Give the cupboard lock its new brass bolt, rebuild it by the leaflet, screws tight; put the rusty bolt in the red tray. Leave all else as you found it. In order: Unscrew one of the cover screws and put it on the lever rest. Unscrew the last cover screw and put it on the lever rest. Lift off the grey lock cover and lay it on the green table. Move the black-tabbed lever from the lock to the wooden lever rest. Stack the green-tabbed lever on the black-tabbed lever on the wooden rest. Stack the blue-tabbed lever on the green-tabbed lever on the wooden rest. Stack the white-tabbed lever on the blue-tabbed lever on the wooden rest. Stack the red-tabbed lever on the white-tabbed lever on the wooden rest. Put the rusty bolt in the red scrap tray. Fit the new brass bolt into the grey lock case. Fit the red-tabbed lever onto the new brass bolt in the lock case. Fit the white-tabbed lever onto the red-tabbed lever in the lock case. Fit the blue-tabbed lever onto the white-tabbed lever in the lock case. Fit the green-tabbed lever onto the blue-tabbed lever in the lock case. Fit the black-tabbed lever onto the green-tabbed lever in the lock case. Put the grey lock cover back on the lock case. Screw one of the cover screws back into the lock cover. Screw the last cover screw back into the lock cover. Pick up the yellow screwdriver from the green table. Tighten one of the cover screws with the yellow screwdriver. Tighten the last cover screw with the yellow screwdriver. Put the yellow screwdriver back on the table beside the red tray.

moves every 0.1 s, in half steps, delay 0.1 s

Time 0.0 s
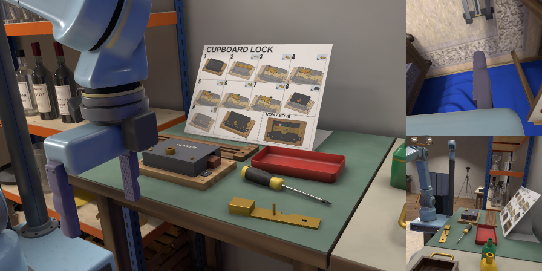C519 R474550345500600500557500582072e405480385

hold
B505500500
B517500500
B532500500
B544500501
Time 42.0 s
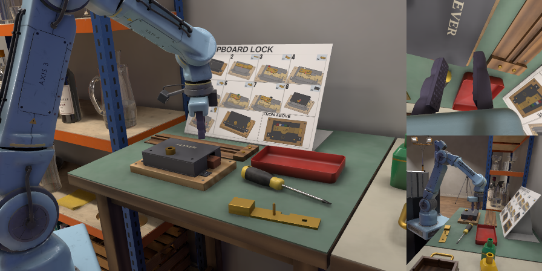C519 R493572469501600500504500600033e435484422

R439502467500560500500
R455502476500542500500
R473500485499524502500
R489500495499510502500
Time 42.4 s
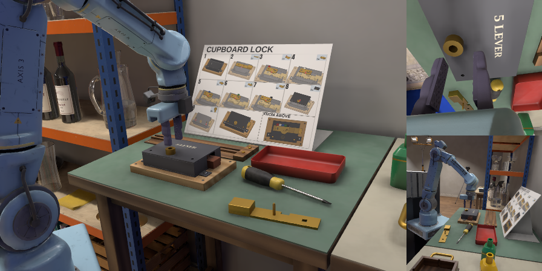C519 R477572460501600500554499584033e425480413

hold
R500500500500500500500
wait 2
R501512498
R501522498
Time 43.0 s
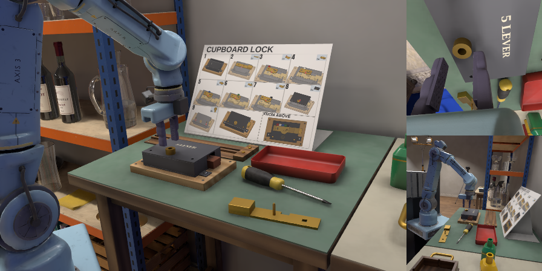C519 R476572459500600500558500582033e424480413

R500528500
R498528499
R499520497
R497508497
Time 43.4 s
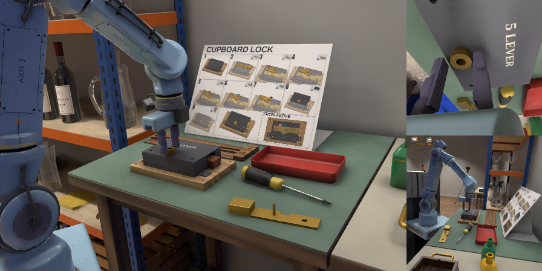C519 R476578459500600500558500582033e426480415

R499500497
hold
hold
R500500500500500500467
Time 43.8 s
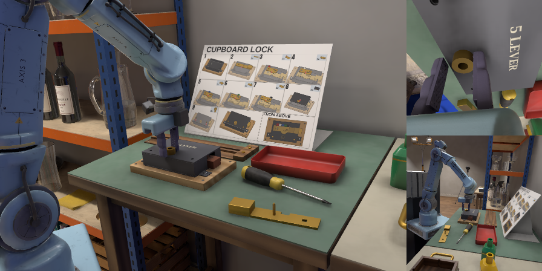C519 R476579458500600500558500582033e426480415

hold
hold
hold
hold
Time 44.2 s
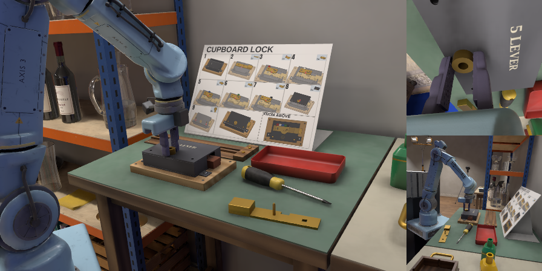C519 R476579458500600500558500582024e426480415

hold
hold
hold
R500492500
R497484501498498499500
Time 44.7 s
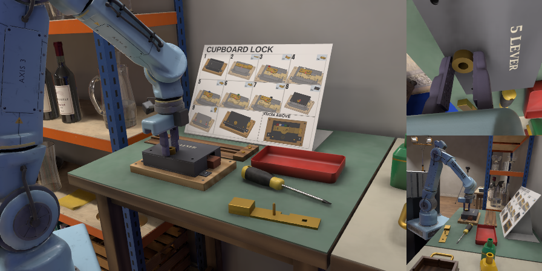C519 R476579458500600500558500582024e426480415

R486474510500482500500
R471470520500462500500
R453478530501440498500
R440490538501424498500
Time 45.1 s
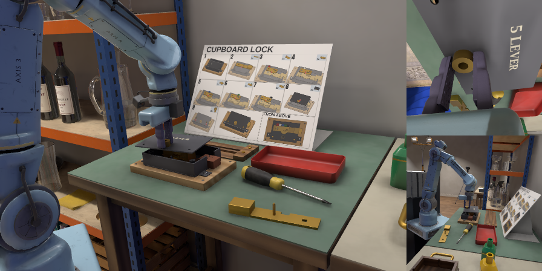C519 R471574461500600499540501592024e424480413

R433496540500418500500
R433498540500416500500
R435498541502416501500
R435498543502414501500
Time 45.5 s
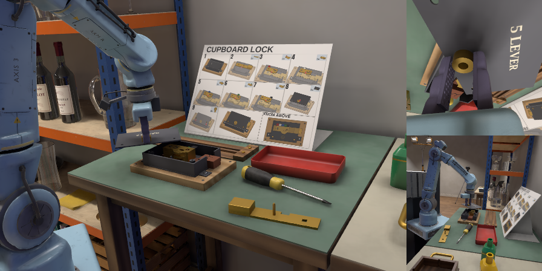C519 R457573470501600500477501597024e420479412

R433496542500414500500
R438502539500422500500
R456528528500442500500
R474556515502466501500
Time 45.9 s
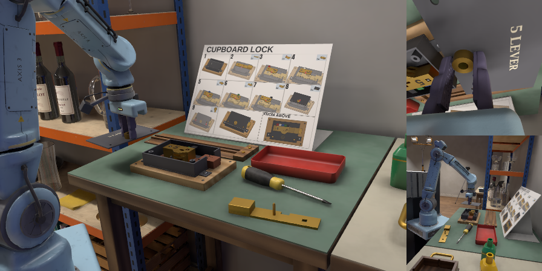C519 R443575479501600500425501566024e418479414

R487568507501486503500
R496562501
R501546498
R501528498
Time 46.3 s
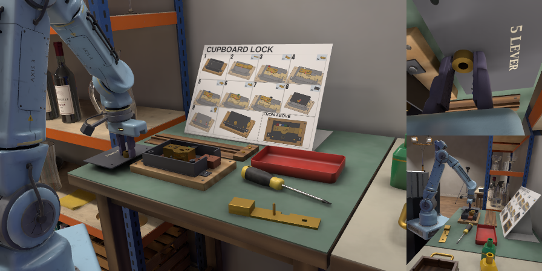C519 R440589480500600500418500558024e422482423

R501516498
R500508500
R500502500
R500500500
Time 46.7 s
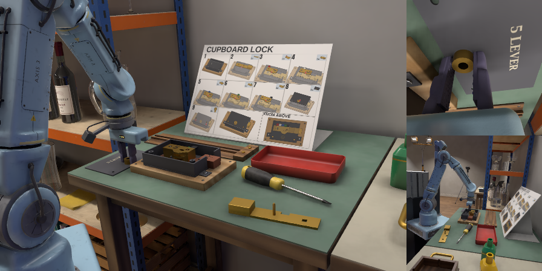C519 R440592480500600500418500558024e424483426

hold
hold
R500502500500500500510
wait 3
R498492499
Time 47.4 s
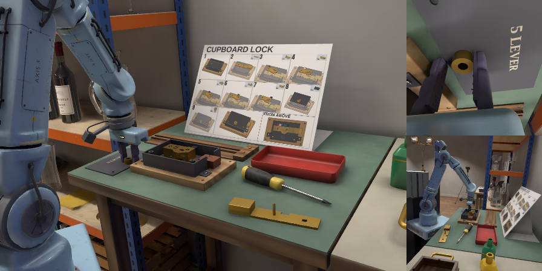C519 R441592480500600500418500558034e424483426

R497478501
R499456502
R501430503500502500500
R516426496500520500505
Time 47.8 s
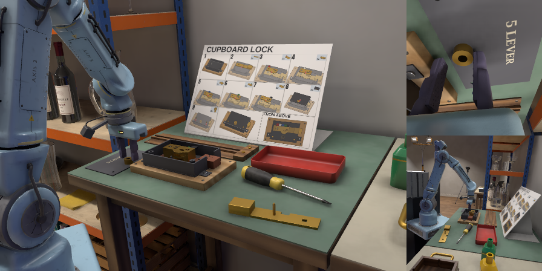C519 R440588480500600500418500558034e422482423

R538444491500548500500
R557470490500570500500
R564486488500578500500
R567494487500580500500
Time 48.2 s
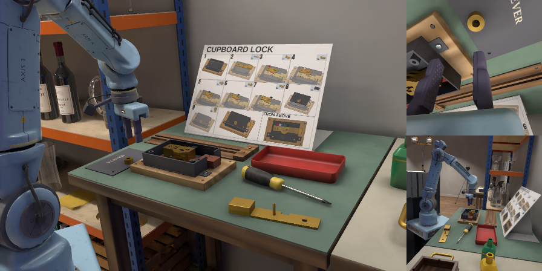C519 R446576479500600500435500576039e420480417

R569496488500584500500
R564498488500582500500
R567498487500582500500
R565498487500578500500
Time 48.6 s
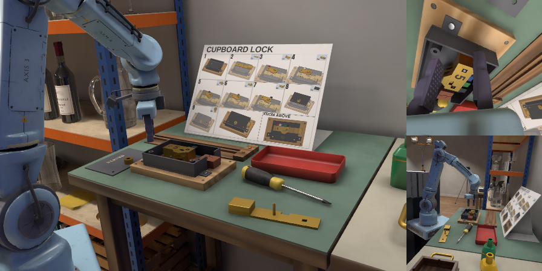C519 R462574476500600500499500600039e424481418

R558498489500570500500
R544498493500556500500
R531498495500538500500
R518498497500522500500
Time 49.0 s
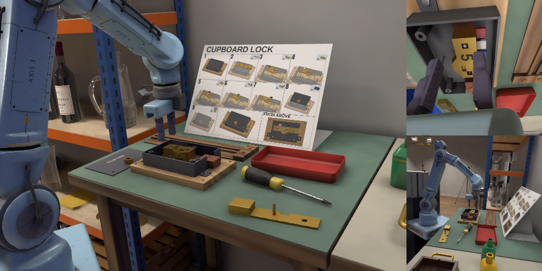C519 R474574474500600500550500587039e428482421

hold
hold
hold
R501514498
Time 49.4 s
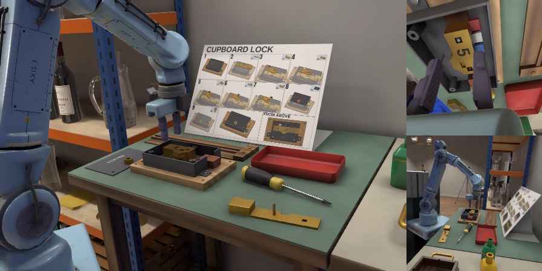C519 R476573474500600500558500581039e428482422

R501528498498498499500
R500534500
R500532500
R499520497
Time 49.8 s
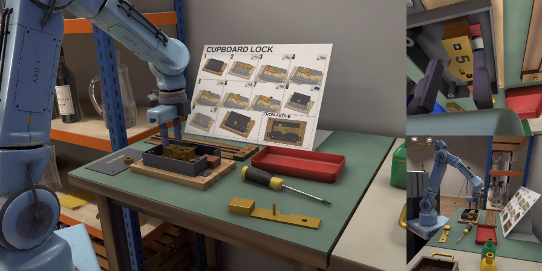C519 R477578474500600499557501582039e430483424

R497508497
hold
hold
R500498500500500500461
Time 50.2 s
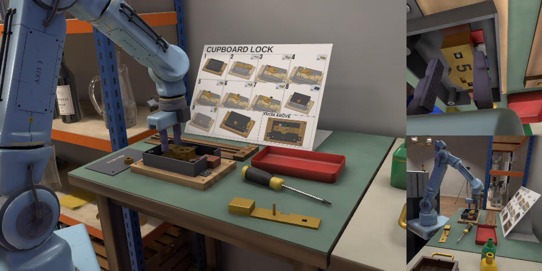C519 R476581473500600499557500582039e430484425

hold
hold
hold
hold
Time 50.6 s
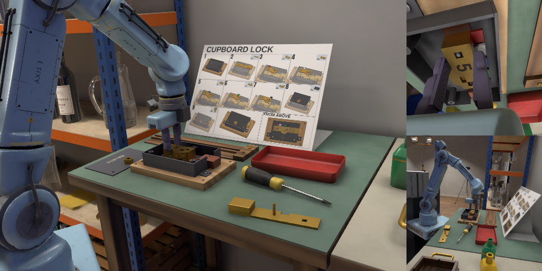C519 R476581473500600499557500582030e430484425

hold
hold
hold
R500488500
R503476503
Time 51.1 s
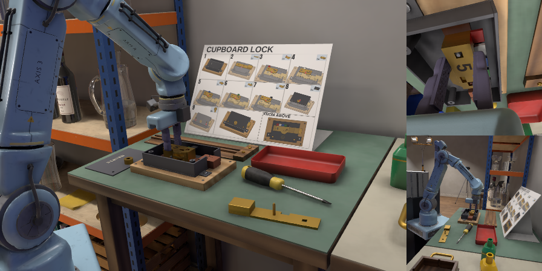C519 R476581473500600499557500582029e430484425

R516470522
R531474543
R545484564
R554494575
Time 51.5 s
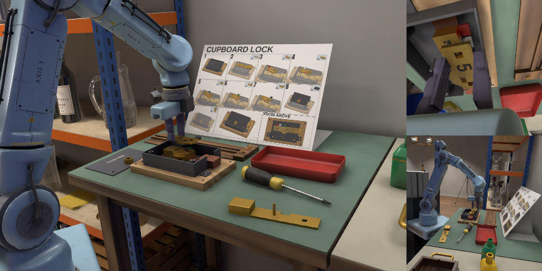C519 R480575478500600499558501582029e432484426

R560502583
R558510583
R546530567
R537548551
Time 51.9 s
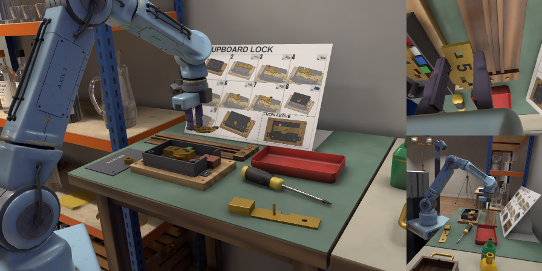C519 R492575495500600499557501582029e441493440

R522558530503502499500
R507556511
R500542500
R500530500
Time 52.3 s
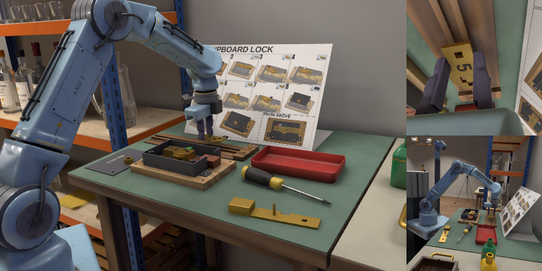C519 R497585503500600500558500581029e448500449

R500514500
hold
hold
R500500500
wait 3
R500500500500500500510
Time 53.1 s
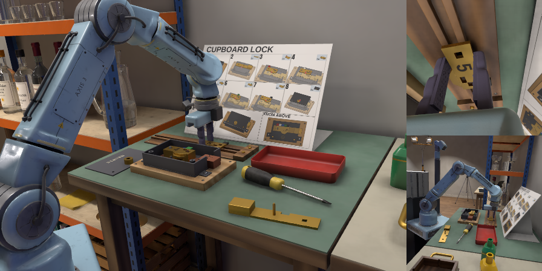C519 R497590503500600500558500581029e448501450

R500500500500500500506
hold
hold
R500496500
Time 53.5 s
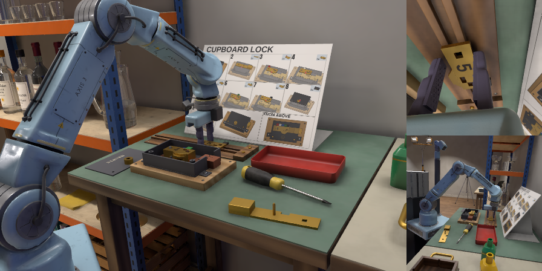C519 R497590503500600500558500581036e448501450

R502484501
R500464500
R492438491
R479430473500500500504
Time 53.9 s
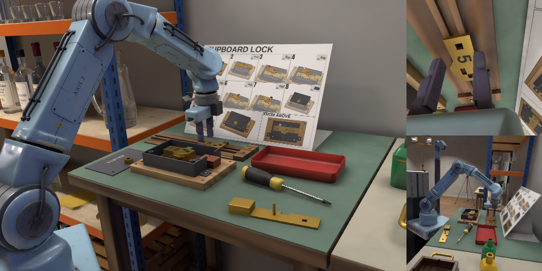C519 R497586503500600500558500581036e448500449

R458452441
R441478419
R434492408
R439504414
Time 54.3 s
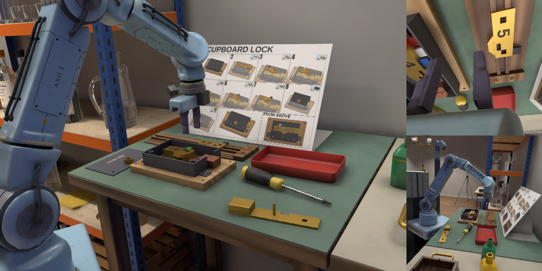C519 R487575488500600500558499581040e439490437

R446516423
R459524441
R478530470
R494526492
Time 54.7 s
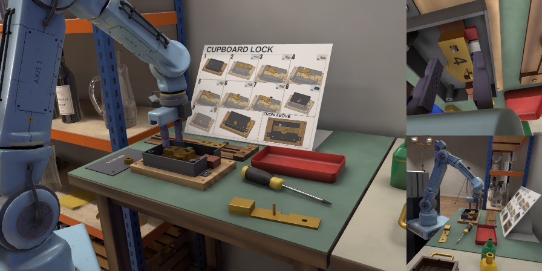C519 R476579474500600500558499581040e430484425

R499516497
hold
hold
R500500500500500500461
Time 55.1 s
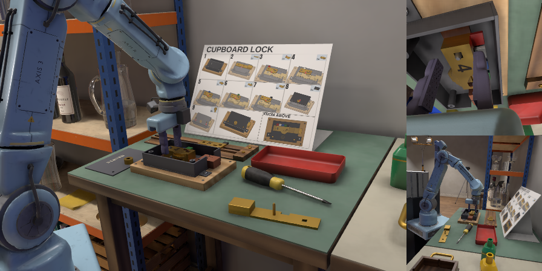C519 R476582473500600500558500581040e431484425

hold
hold
hold
hold
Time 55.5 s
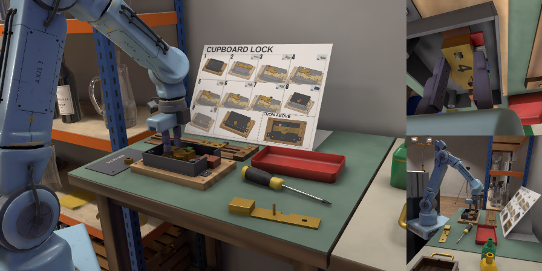C519 R476582473500600500558500581030e431484425

hold
hold
hold
R500484500
R503468505
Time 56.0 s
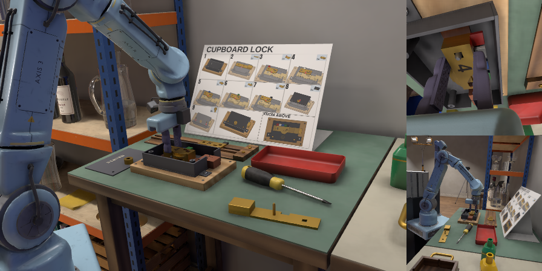C519 R476582473500600500558500581029e431484425

R520462529
R543468557
R559484581
R566498592
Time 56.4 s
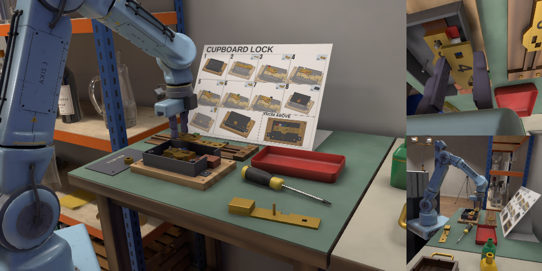C519 R481575480500600500558500581029e432485428

R567516594
R560532583
R538550554
R517560526
